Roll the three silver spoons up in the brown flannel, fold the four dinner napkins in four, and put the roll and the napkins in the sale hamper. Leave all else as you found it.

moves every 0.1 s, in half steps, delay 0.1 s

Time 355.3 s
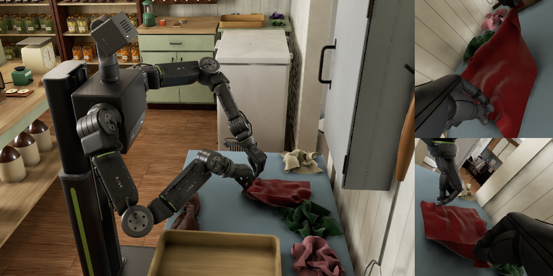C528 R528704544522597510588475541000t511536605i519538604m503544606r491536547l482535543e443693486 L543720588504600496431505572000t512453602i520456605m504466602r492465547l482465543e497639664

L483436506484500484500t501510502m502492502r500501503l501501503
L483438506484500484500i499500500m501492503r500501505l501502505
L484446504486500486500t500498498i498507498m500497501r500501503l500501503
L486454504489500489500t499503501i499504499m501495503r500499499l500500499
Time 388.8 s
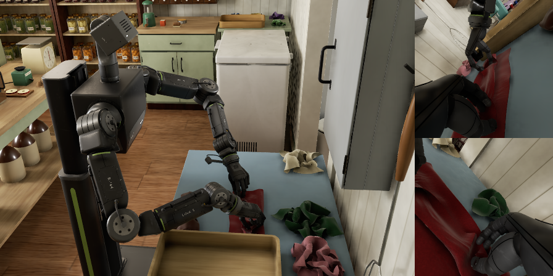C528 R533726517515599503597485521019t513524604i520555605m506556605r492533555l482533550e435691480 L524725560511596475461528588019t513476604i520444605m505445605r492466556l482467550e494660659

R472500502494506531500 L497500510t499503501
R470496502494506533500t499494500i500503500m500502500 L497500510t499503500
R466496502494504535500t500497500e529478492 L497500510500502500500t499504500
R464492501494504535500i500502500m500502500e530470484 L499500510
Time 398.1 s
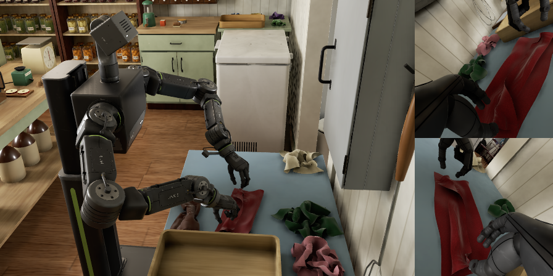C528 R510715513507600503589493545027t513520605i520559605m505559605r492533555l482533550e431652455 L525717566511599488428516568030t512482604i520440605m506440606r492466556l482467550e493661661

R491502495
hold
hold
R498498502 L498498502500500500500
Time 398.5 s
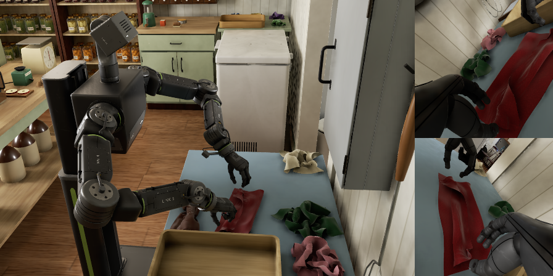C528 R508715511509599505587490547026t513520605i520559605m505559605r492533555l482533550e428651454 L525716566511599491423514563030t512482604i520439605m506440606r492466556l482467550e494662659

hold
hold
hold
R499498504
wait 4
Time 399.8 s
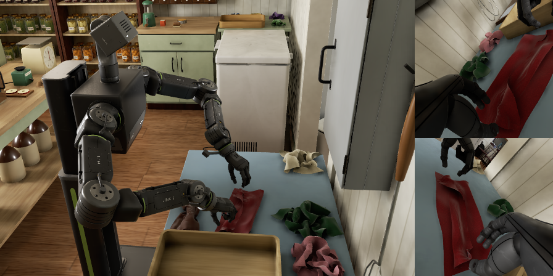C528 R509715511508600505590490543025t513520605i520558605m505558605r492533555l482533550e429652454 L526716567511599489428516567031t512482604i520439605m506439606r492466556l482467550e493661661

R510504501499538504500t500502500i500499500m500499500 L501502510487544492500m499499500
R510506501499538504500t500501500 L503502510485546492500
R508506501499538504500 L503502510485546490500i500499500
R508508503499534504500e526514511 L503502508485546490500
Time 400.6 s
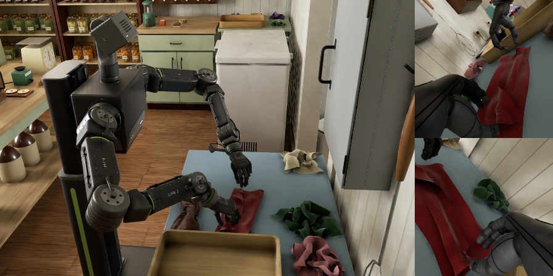C528 R511718511504600501600496508022t513522605i520557605m505557605r492533555l482533550e434657457 L527717568510595471466531589033t512483604i520438605m505438606r492466556l482467550e494651666

R500512502t500501500 L499510504490524497500
R498514500i500499500 L499514504492520497500
R498516500498500502500 L496518503492520497500
R498516500 L496520503492518497500
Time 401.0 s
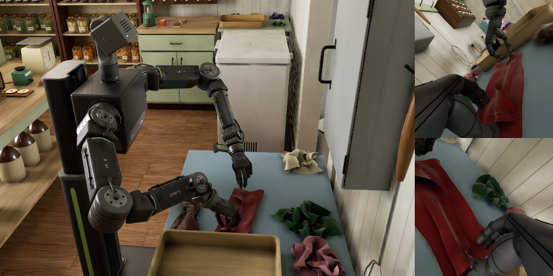C528 R512719511503600500600497505021t513523605i520557605m505556605r492533555l482533550e435658457 L527719568508593464478537590033t512484604i520438605m505438606r492466556l482467550e497644662

R498516502500500502500 L496522501492516499500
R498516502 L496520501494512499500
R498514502 L494518501496510501500
R498512500 L496512499
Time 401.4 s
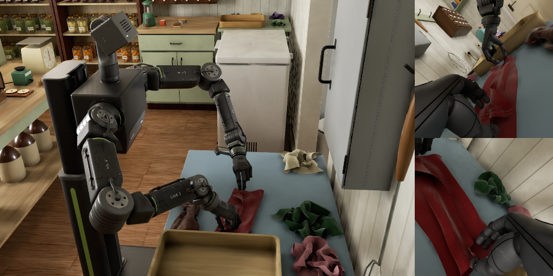C528 R512722511502600500600498505020t513523605i520556605m505556605r492533555l482533550e435659458 L527722568506591460487541590033t512484604i520438605m505438606r492466556l482467550e499643658

R498510500 L496508497498504500500m500501499
R498508500498500502500 L497504492t501499500i500501500
R498508502 L497502490t501498500i500502500m500501500
R500506502 L496500486t501496500m500502500r500500499
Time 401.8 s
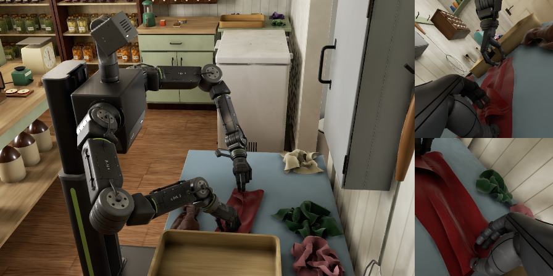C528 R512724511502600500600498505020t513523605i520556605m505556605r492533555l482533550e435660458 L526724568505591458489542590033t512484604i520438605m505439605r492466556l482467550e499644656

R500506502500500502500 L496500484t500499500i500502500
L496500482t500498500
R498504500 L496500484t500493499i500504499m500503499r500500498l500500499
L496500486t500499500i500501500m501500500r499500500l500500501
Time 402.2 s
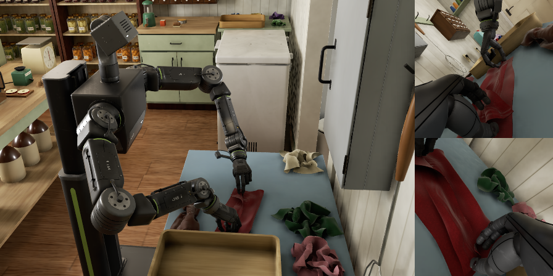C528 R512725511501600500600499505020t513523605i520556605m505556605r492533555l482533550e436661459 L526724565504591458489542590028t513481604i520440605m505441605r492466555l482467550e500645655

R498502500 L496498488t500496500i500503500m500502500l501500500
Lt500493498i500504499m500504499r500499498l501500498
Lr500500497
Lt500496500i500503500m500503500
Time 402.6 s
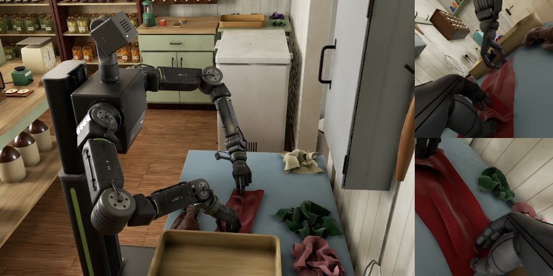C528 R512726511501600500600499505020t513523605i520556605m505556605r492533555l482533550e436661459 L526724563505591458489542590020t513476604i520444605m505443605r491466554l482467549e500646654

Lt500502501i500500501m500500501r500500498l500500498
hold
Li500501500m500501500r500499499l500499499
Li500501500m500501500r500499500
Lt500501500r500500501l500500501
Lr500500502
Ll500501502
Lr500500502
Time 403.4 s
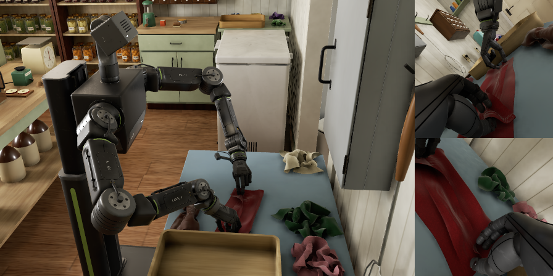C528 R512726511501600500600499505020t513523605i520556605m505556605r492533555l482533550e436661459 L526724563505591458489542590016t513475604i520446605m505446605r492466553l482467547e500646654

Li500499500
Lt500501500
Ll501500501
hold
Lr500500501
Rt500502500 L496500501t500496500i500502500m500501500
R498498500t500507498i500497499m500497499r500500499l500500499 L494502497t501493499i500504499m500503499r500500498l500500498
Rt501511497i499495499m500495498r500500497l500500498 L493502495t501491498i499505499m500504499
Rt501510497i499495499m500495498l501500498 L491504495t501492498i499504499m500504499
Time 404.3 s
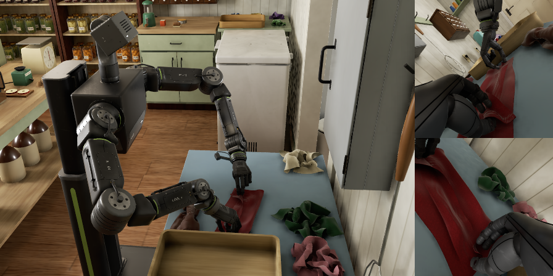C528 R512726511501600500600499505018t513525604i520555605m505555605r492533555l482533550e436661459 L525724563505591458489542590013t513473604i520447605m505447605r492466554l482467549e500646654

Rl501501498 Li499503499m500503499r500500498l501500498
Rt500504499i500498500m500498500r500500498l501501498 Lt500496499m500503499r500500498
Ri500498500r500500498 L498500498i500502500r500500498l501499498
Rm500498500r500500498l500500498 Lm500502500r500500498l500500498
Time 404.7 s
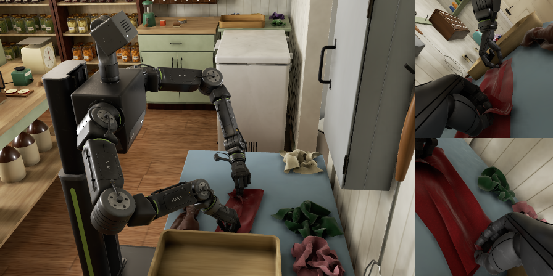C528 R512726511501600500600499505003t514534601i519551604m505550603r492534552l483533547e436661459 L525725562505591458489542590002t514466602i519451604m505451603r492466551l483467546e500647654

Rt500502500i500498500m500498500r500500498l500500498 Lt500498500i500502500r500500498l500500498
Rm500498500r500500498 Lr500500498l500500498
Ri500498500r500500498l500500498 Lt499500500i500501500r500499498l500499499
Rr500501498 Lr499499499
Rt500503499i500497499m500498499l500501499 Lt500497499i500503499m500503499l500499500
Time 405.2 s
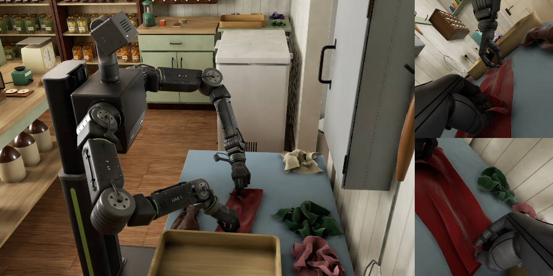C528 R512726511501600500600499505000t514536602i519548605m505548604r492534549l482534544e436661459 L525725562505591458489542590001t514466602i519452604m505452604r492466548l482466543e500647653

Rl500501499 Lt500496499r499499499
Rr500501499 Ll500499500
Rl500501499 Lr500499499
Lt500496499m500503499
Rr499501499 Li500503499
hold
Lt500495498
R498498500r500501500 L498498502m500504499
R498488498500498498500 L501490506
R496474497499496494500 L504482512
R495458495500494488500 L508470515i499504499l500500499
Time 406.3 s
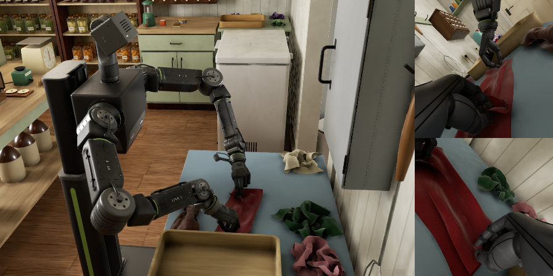C528 R512726511501600500600499505000t514536602i520548604m505548603r491536547l482535543e436661459 L525725562505591458489542590000t514465602i520452604m506452604r491464547l482465543e500647653

R493446495500492484500 L513462519
R493440493502492482500 L516456518
R495436493502490482500 L520454517r500499500
R501436494502490482500 L528452512
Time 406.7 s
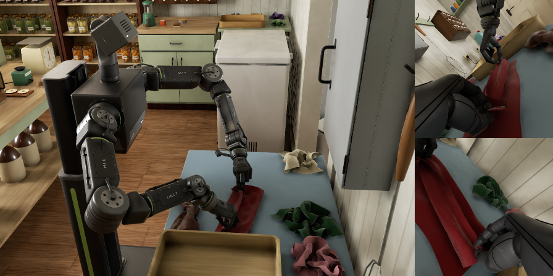C528 R511719510508600500599492508000t514536602i520548604m505548603r491536547l482535543e432657456 L526720564505591458489542590000t514466603i520453604m506453605r491464547l482465542e500642655

R511436494501490480500 L534450510
R523436493503490479500 L541450505
R535436489503490479500 L549450502e505462479
R543442488504492481500m500497500 L552456499500500498500e505476479
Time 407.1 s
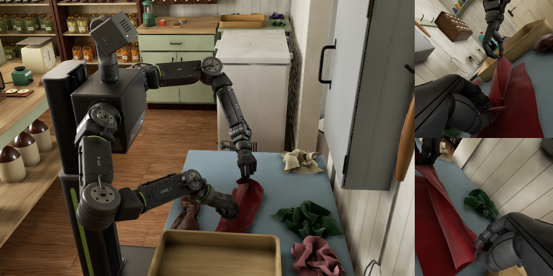C528 R513709509518598502598482513000t514536602i520548604m505548603r491536547l482535543e428653454 L531713566505591458489542590000t514466603i520453604m506453604r491464547l482465542e501635654

R547452488502492484500 L554464497e505490479
R547466488502494488500t500503499 L552474495e507498475
R547478488501492492500i499498500 L552484493e507508473
R547486486501494494500 L551488491e508514469
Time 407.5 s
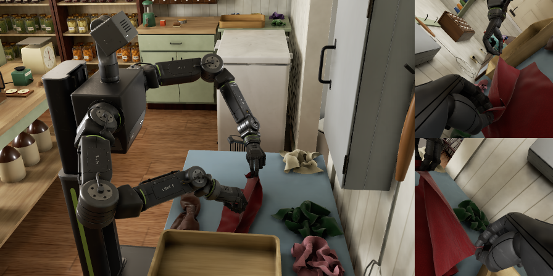C528 R520701507526596505595474517000t514537601i520547604m505546604r491536547l482535543e429651454 L540707565505591458490542590000t514466603i520453604m506453604r491464547l482465542e501631651

R549490486501494494500t500503499 L551492489e506522471
R547492486501494496500i500497499m500499499 L547494490e506524471
R545492486501494496500e519502504 L543496490e506526469
R537494489e525498507 L535496491e504522471
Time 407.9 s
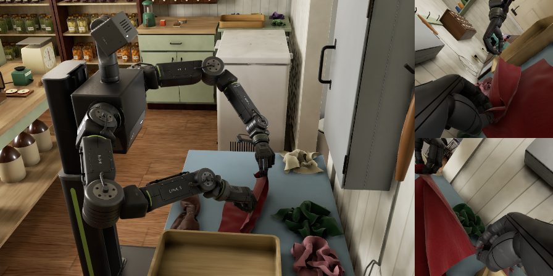C528 R528700505528596506594471520000t513538601i519547605m505545603r491536547l482535543e432652455 L548705563505591458490542590000t514466603i520453604m506453604r491464547l482465542e502634646

R529494490 L527496492
R518496496500498498500 L518498498
hold
L502498502
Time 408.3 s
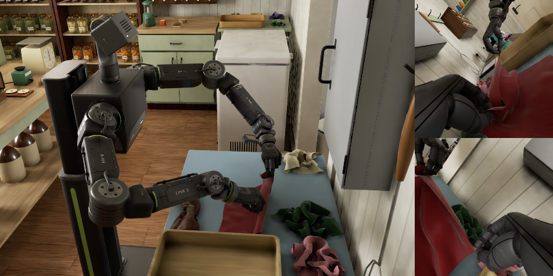C528 R533699503529595507593470522000t513538601i520547604m505545603r491536547l482535543e435651456 L553705562505591458490542590000t514466603i520453604m506453604r491464547l482465542e503636643

hold
hold
hold
hold
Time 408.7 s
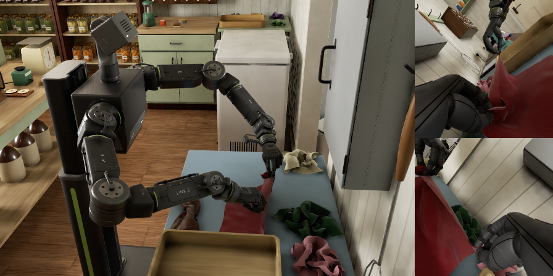C528 R534699503530595507593469522000t513538601i520547604m505545603r491536547l482535543e435651456 L553705562505591458490542590000t514466603i520453604m506453604r491464547l482465542e503636642

hold
hold
R510508503 L503506506500502500500
R521516505 L506512511500504500500
R529522508 L508518517500506500500e501530492
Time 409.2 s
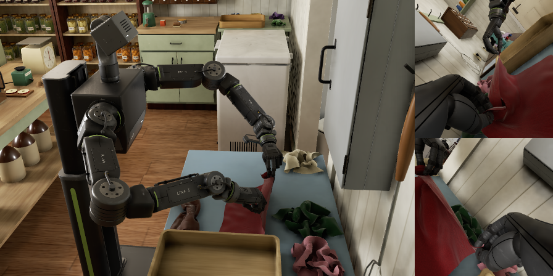C528 R534700503530595507593469522000t513538601i520547604m505545603r491536547l482535543e436652456 L553705562505591458490542590000t514466603i520453604m506453604r491464547l482465542e503636642

R528522512 L509520519500506502500e497532496
R512514517500500498500 L501514520500506502500
R492506517499500496500 L488508520502508502500
R470500520499500492500 L474498519504508499500e497500523
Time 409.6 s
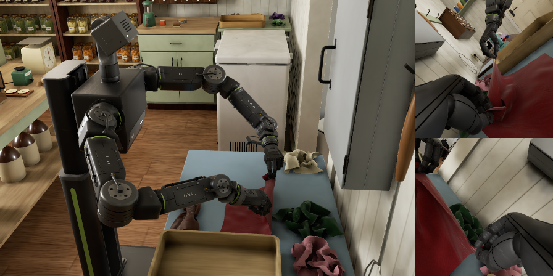C528 R538703505530595507592469522000t513538601i520547604m505545603r491536547l482535543e440654458 L555708565503591458493542590000t514466603i520453604m506453604r491464547l482465542e503640642

R452496520501500492500 L460496519506510499500
R440496522503500490500 L452494520506508499500
R436498522503500490500 L448496521508508501500
R436506522502500488500 L448502519506510501500
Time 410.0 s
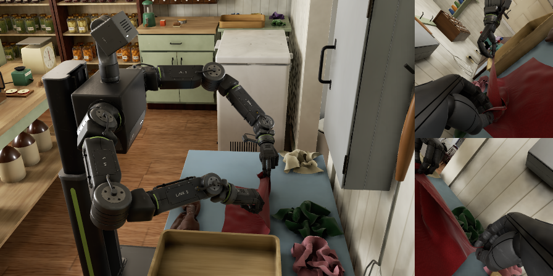C528 R532703507534594508591465522000t513538601i520547604m505545603r491536547l482535543e436655457 L549708567502592461497539592000t514466603i520453604m506453604r491464547l482465542e502639646

R436514522502500488500 L448508519506510501500
R436528522504500487500 L450520519506510499500
R438538520504500487500 L450528517506510499500
R440544520504500487500 L453534514504510499500
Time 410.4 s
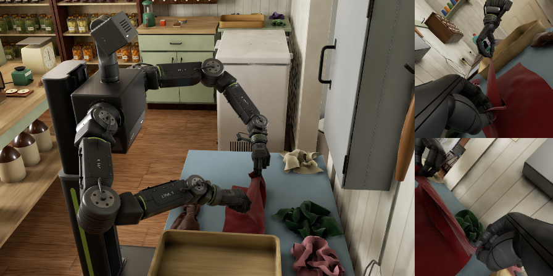C528 R523705511540591509589459521000t513538601i520547604m505545603r491536547l482535543e428657455 L542710570500593464501536593000t514466603i520453604m506453604r491464547l482465542e501636651

R446548517502500488500 L457536514504508501500
R453548514503500490500 L463536513502508502500
R459546511503500490500 L467536510502508502500
R465546509503500492500e479524507 L471534510500508500500
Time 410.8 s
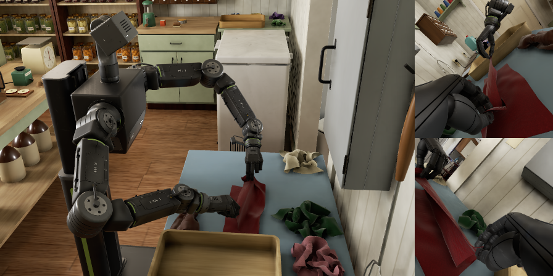C528 R515712513546588511586453520000t513538601i520547604m505545603r491536547l482535543e422661456 L535716572498594466505534594000t514466603i520453604m506453604r491464547l482465542e501638653

R469546508501500492500 L475534507500508500500
R473544508501498492500 L477532507500508500500
R475542507 L481528507500508500500
R480534505501500496500 L484524504
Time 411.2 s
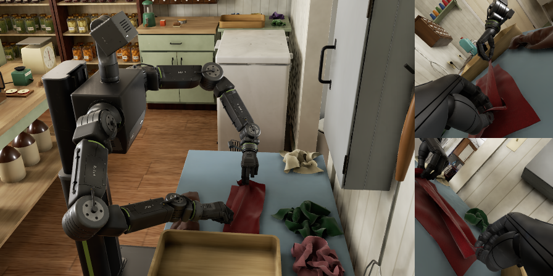C528 R511719514550586512584449520000t513538601i520547604m505545603r491536547l482535543e418665457 L532721573496594466509534593000t514466603i520453604m506453604r491464547l482465542e500642653

R484526504501500496500 L488518504500504500500
R490516501 L492512503
hold
hold
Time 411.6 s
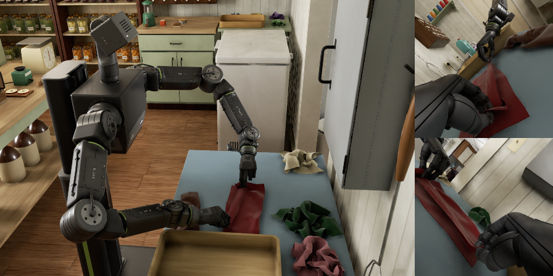C528 R508723514551585512583447520000t513538601i520547604m505545603r491536547l482535543e416668458 L530724573495594466511534593000t514466603i520453604m506453604r491464547l482465542e500644653

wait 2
R500502502 L496500503
R502504502 L493502505500502498500
R504506501 L489504508
R504506501 L487504510
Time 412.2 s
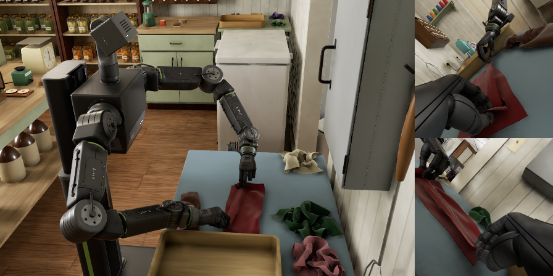C528 R509724515552585512582447520000t513538601i520547604m505545603r491536547l482535543e416668458 L530724574495594466512534593000t514466603i520453604m506453604r491464547l482465542e500644653

R504506501 L489504511
Rt500502500m500500501 L491502511t500495499
Rt500500501i500499500m500501501 L493502509t500497499i500502499m499502499
L497500508l500500501
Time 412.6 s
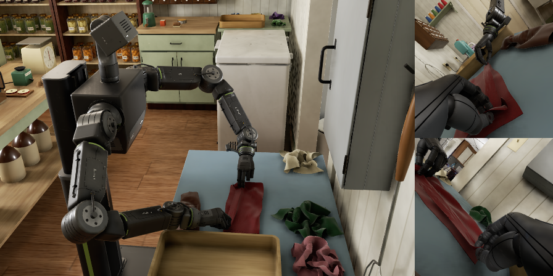C528 R509725515552585512582447520000t513538602i520547604m505545603r491536547l482535543e416669459 L528725575496594466513534593000t514466603i520453604m506453604r491464547l482465542e500645655

R498498500t500497501i499500500m500502501r500500501l500500501 Lt499500500i500501500m500500499r500500501
R496496501t500494501i500502500m500504501r500498505l501498505 L499496506t499504501i500497500m500497500r500501503l501501504
R494494501t499487502i500508501m500509502r500498507l500499505 L499496506t499511502i500492501m500492501r500502507l501502506
R492494501t499492501i501503500m500504501l501498505 L499496506t499508502i500495501m500495502r500502504
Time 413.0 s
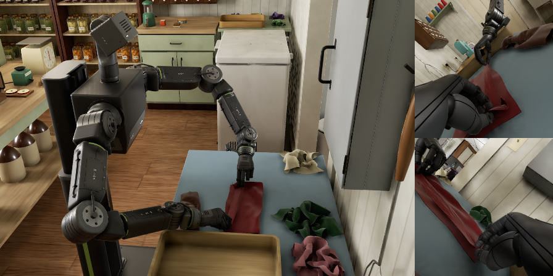C528 R509725515552585512582447520000t513535603i519548605m505547604r492536548l482535544e416669459 L528725576496594466513534593001t513466603i520452605m505452604r491464548l482465544e500645656

R490494499t500491501i500506500m500507500r500499504l500499503 L499496510t500509501i500494501m500494501
R486494498t500497500i500501500m500502500r500500502l501499502 L502494516t500503500i500498500m500498500r500500502
R481494496t500495500i500504500m500504500 L503494522t500504500i500497500m500496500l500500502
R477492497t500497500r500500501l500500501 L503492526t500501500i500499500m500499500
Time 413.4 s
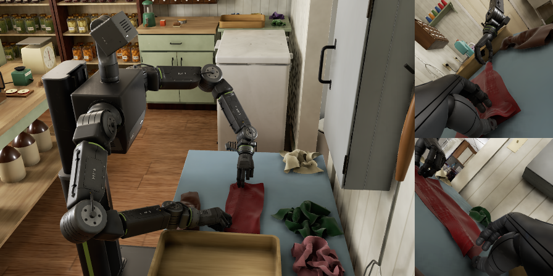C528 R508724514552585512582447520017t513525604i520554605m505555605r492534555l482533549e416668458 L528725577496594466513534593018t513476605i520445605m505445605r492466553l482467549e499644657

R477490497t500497500i500503500m500503500 L503492526t500502500i500497500m500498500r500500501
R480488499 L503490524t500502500m500498500
R484484498498500502500 L503486520502498500500r500501501
R490476501499498504500t500499500i500501500 L504480516504496499500t500502500i500498500m500498500
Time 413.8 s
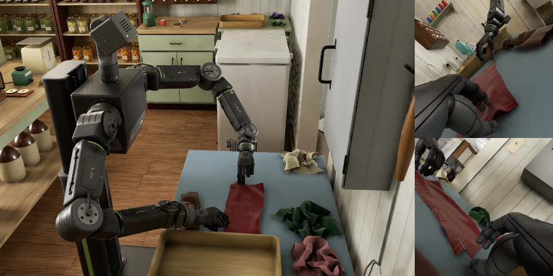C528 R505723514552585512582447520023t513522604i520557605m505557605r492534556l482533550e414666457 L529724581496594466513534593023t512478605i520443605m505443605r492466555l482467550e499643659

R494466503497496506500 L506470511506494499500
R496456503497494508500i500501500m500501500 L507464507510490499500t500502500i500498500m500498500
R497450504497494510500 L509458505512488498500i500499500e501456508
R498448502497494510500t500499500e507468493 L509456505512488498500t500502500i500499500e499456506
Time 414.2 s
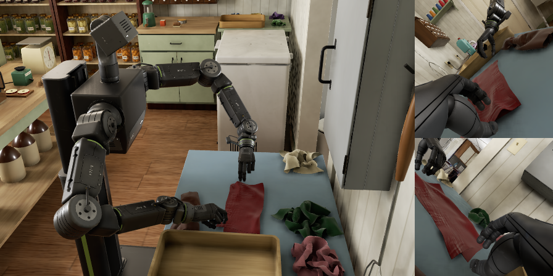C528 R504719514549586512584450522024t512521604i520558605m505558605r492534556l482533550e414662455 L530720583497595468510532594027t512480604i520441605m505441605r492466556l482467550e498639660

R499452504497494510500e511460489 L508460503512488498500m500499500e499460504
R499460504497494510500 L506466503510490499500
R498472502 L504478501
hold
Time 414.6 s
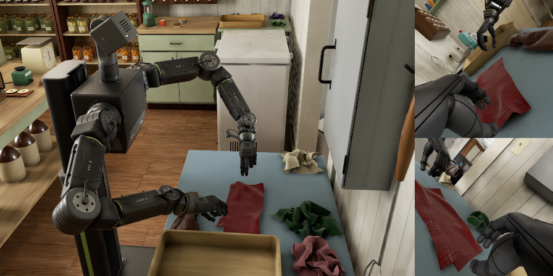C528 R504712514544589512586455525026t512520604i520558605m506559605r492534556l482533550e415656454 L532714583499597474504526597029t512482604i520440605m505439606r492466556l482467550e498632661

hold
L498496500
hold
hold
